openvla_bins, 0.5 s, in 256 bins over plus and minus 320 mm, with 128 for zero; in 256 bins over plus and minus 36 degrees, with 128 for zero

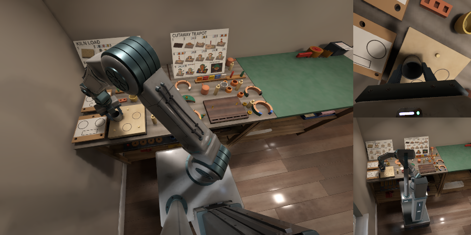R -353 -12 690, 1 52 85, 76 -55 33, 51. Base. Camera 1493, 0 -52 -86

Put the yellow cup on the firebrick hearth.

128 128 127 128 128 128 152 128 128 128
